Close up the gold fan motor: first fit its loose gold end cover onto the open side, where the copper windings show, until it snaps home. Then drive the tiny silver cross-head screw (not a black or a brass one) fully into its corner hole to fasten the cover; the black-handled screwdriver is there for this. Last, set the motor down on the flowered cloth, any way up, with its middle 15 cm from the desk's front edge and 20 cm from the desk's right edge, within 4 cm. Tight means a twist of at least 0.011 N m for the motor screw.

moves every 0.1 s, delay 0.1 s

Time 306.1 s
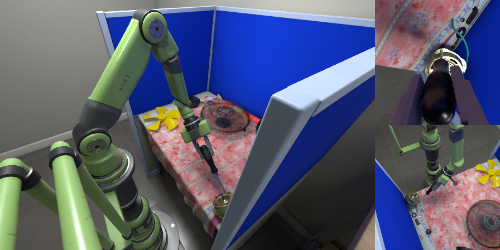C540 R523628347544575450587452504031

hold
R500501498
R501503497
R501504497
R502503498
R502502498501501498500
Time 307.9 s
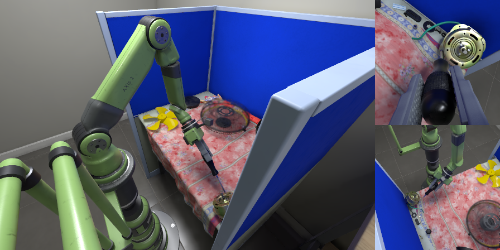C540 R525627344554564445471453417031

R498500496525540467500
R497500496525540466500
R496501496526541466500
R496501497526541466500
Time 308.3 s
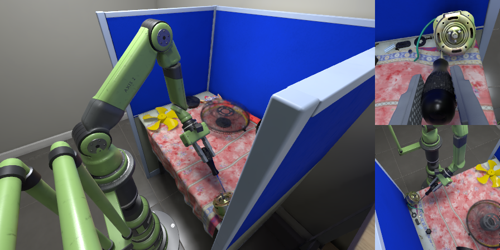C540 R524627343551561439421505439031

R497502498525540467500
R497502498525541467500
R497502499525541467500
R496503499526541466500
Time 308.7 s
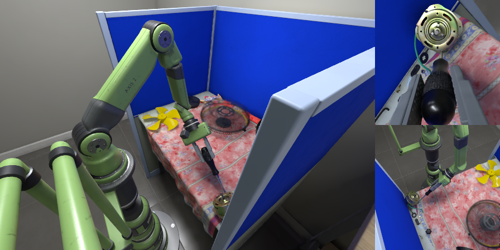C540 R523627343544562434417555497031

R497503500525540466500
R497503501525540466500
R498503501526540467500
R499503501526540466500
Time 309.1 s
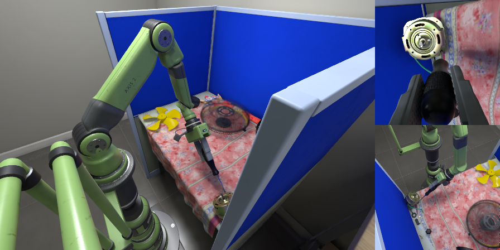C540 R522628343537566435463575555031

R500503502526541466500
R500503503525541467500
R501502503525540467500
R501502502526540466500
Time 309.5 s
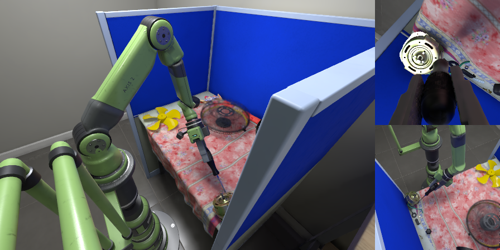C540 R522629344535572440531551580031

R502501502525540466500
R502501502525541466500
R503500502524539469500
R502500500516526479500
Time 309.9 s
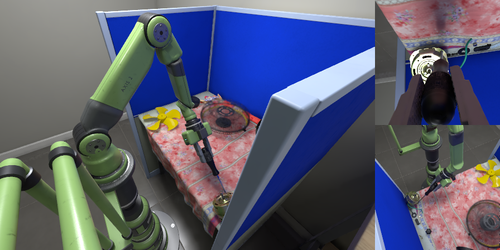C540 R522630345539575447582498558031

hold
hold
R499500499
hold
R498499501
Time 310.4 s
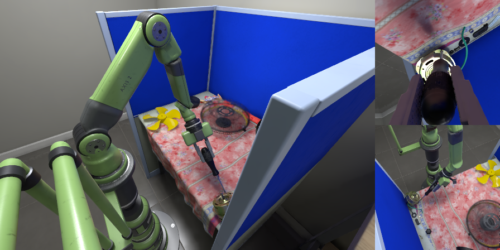C540 R523630345541576449590475537031

R497496503
R497494506495495507500
R499494506488483518500
R501495506481472528500
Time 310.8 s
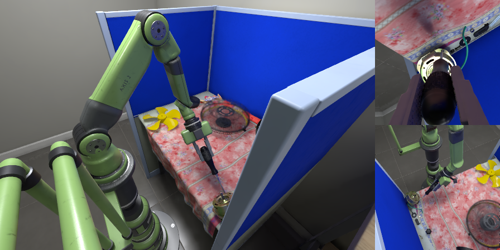C540 R522629346540576448590479538031

R499495503477464533500
R497495501475460535500
R497496499475458537500
R498497500477463533500
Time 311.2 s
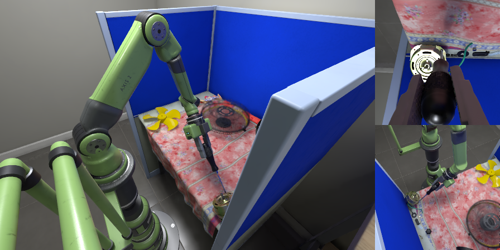C540 R521627348533575442564527572031

R499498500486477520500
R500498500494491508500
R500499499
R500500500500500500500
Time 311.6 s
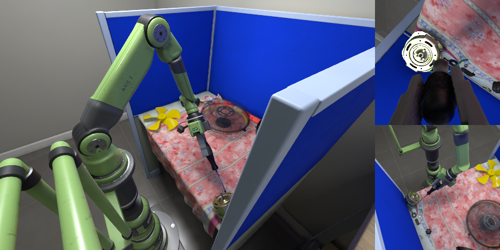C540 R521626348531572438524557578031

hold
R500500500
R499499501504506494500
R499499502509515486500
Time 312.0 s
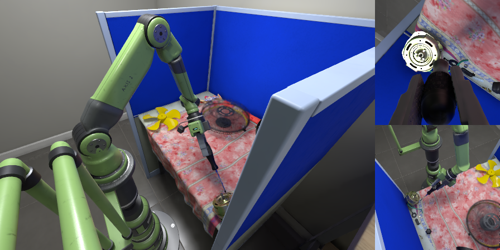C540 R521626348531572438524557578031

R499499504513522480500
R500499504515524479500
R500499503511518484500
R500499501506509492500
